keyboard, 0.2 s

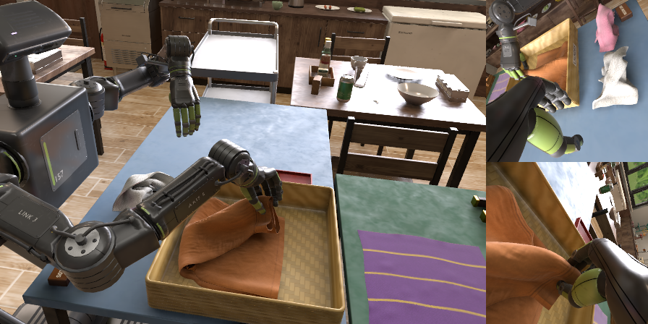R 77 570 731, 40 91 -7, 20 -1 98, 7, tips 17 39 123, 21 62 126, 4 61 125, -13 56 122, -27 58 109. L -157 498 993, 0 100 1, -26 -1 97, 52, tips 15 -14 124, 21 -80 125, 4 -80 125, -12 -81 122, -28 -83 109. Base. Camera 667, 3 52 85, 100 -5 0

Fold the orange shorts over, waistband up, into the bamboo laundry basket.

R> d14 f15 s3 i1 j2 x7 L> x1
